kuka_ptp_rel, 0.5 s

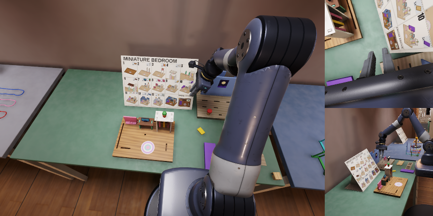R joints 3 41 84 25 58 74, 533 57 195, 0 36 -93, 100 -1 0, 17. Torso joints 573. Base. Head 5 55. Camera 13 160 787, 57 5 -82, 10 -100 0

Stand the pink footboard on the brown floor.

PTP_REL {A1 13.56, A2 8.43, A3 -12.67, A4 -4.70, A5 7.47, A6 -9.26}
